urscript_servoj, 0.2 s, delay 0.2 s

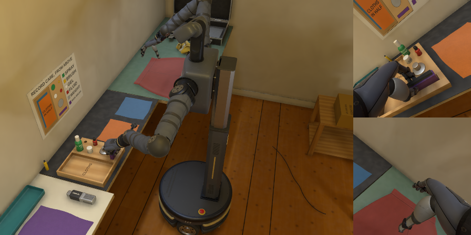R joints -4 132 -25 123 83 -14 46, 440 -424 235, 0 0 -100, 100 0 0, 96, tips 15 -12 123, 21 106 124, 4 106 125, -13 107 122, -28 104 102. L joints 63 89 -101 127 14 -35 79, 420 350 66, 12 -5 -99, -99 4 -12, 13, tips 15 -34 124, 23 -61 126, 6 -62 125, -10 -42 56, -22 -42 51. Torso joints 719. Base. Camera -189 1435 1343, 17 -74 -65, -97 -24 1
servoj([-0.0693, 2.3040, -0.4322, 2.1461, 1.4521, -0.2389, 0.7973]) # right
rq_move(0) # right
set_thumb([0.015, -0.012, 0.123]) # right
set_index([0.021, 0.106, 0.124]) # right
set_middle([0.004, 0.106, 0.125]) # right
set_ring([-0.013, 0.107, 0.122]) # right
set_little([-0.028, 0.104, 0.102]) # right
servoj([1.0949, 1.5498, -1.7565, 2.2166, 0.2489, -0.6160, 1.3830]) # left
rq_move(222) # left
set_thumb([0.015, -0.034, 0.124]) # left
set_index([0.023, -0.061, 0.126]) # left
set_middle([0.006, -0.062, 0.125]) # left
set_ring([-0.010, -0.042, 0.056]) # left
set_little([-0.022, -0.042, 0.051]) # left
set_torso([0.719])
set_base([0.000, 0.000, 0.0000])

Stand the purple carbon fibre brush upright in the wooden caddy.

servoj([1.0803, 1.5364, -1.7634, 2.2039, 0.2143, -0.6104, 1.4146]) # left
rq_move(253) # left
set_thumb([0.017, -0.056, 0.116]) # left
set_index([0.022, -0.049, 0.122]) # left
set_middle([0.006, -0.051, 0.120]) # left
set_ring([-0.010, -0.042, 0.057]) # left
set_little([-0.021, -0.042, 0.051]) # left
set_base([0.000, 0.000, 0.0002])
